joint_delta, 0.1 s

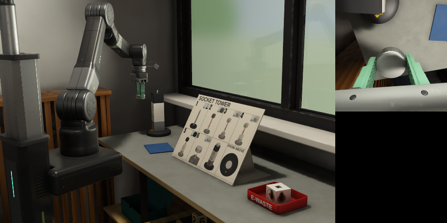R joints -31 46 65 0 70 -126, 604 248 225, 0 0 -100, -40 -92 0, 47. Torso joints 487. Base. Camera -772 -1286 575, 70 68 -21, 69 -72 -2

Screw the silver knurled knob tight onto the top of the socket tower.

R509510454498534400490 B500500500
